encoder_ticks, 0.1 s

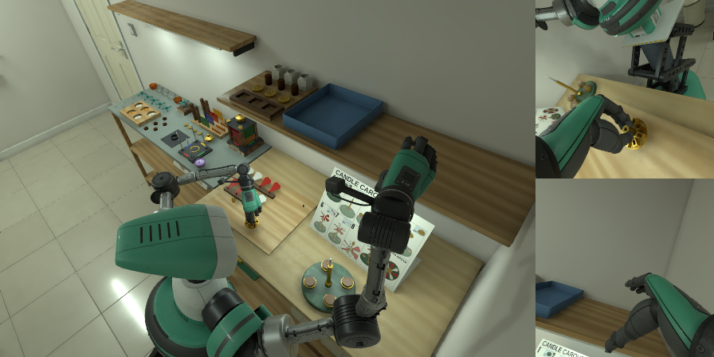R joints 128 39 -19 73 62 -96 24, 465 -302 676, 63 44 -64, 73 -4 68, 96, tips 15 -12 123, 21 106 124, 4 106 125, -13 107 122, -28 104 102. L joints 94 70 -81 108 125 -88 -82, 405 228 78, 0 0 -100, 49 87 0, 6, tips 16 -36 124, 24 -54 125, 7 -59 126, -10 -41 56, -22 -41 51. Torso joints 191. Base. Camera -23 -514 1133, 43 58 -70, 75 -66 -9
3508,2492,1828,2876,2757,953,2327,96,15,-12,123,21,106,124,4,106,125,-13,107,122,-28,104,102,3123,2847,1127,3273,3474,1047,1118,6,16,-36,124,24,-54,125,7,-59,126,-10,-41,56,-22,-41,51,191,0,0,2048

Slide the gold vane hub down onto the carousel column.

3509,2492,1827,2873,2757,953,2325,96,15,-12,123,21,106,124,4,106,125,-13,107,122,-28,104,102,3177,2770,1116,3278,3490,1064,1203,0,17,-54,117,22,-47,122,5,-47,120,-11,-43,56,-21,-41,52,190,0,0,2048
